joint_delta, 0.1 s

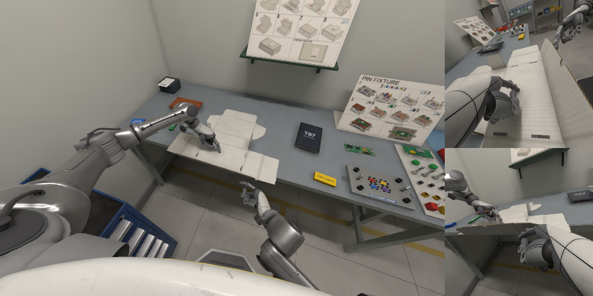R joints -12 26 -53 126 -18 -45 91, 384 -13 823, 13 74 -66, 98 -18 0, 0, tips 27 86 102, 31 119 131, 5 44 70, -10 41 64. L joints 47 41 -51 81 92 -70 -37, 625 183 815, -26 3 -97, -23 97 10, 0, tips 27 -86 101, 31 -119 131, 6 -43 70, -11 -41 64. Torso joints 764. Base. Head 10 50. Camera 127 13 1458, 63 11 -77, 17 -99 0

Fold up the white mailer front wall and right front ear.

R516546512520529477500500t500500500i500500500m500500499r500500500 L503497486499482498517500t500500500i495508503m500500499r500500500 T499 B500500500 E500500
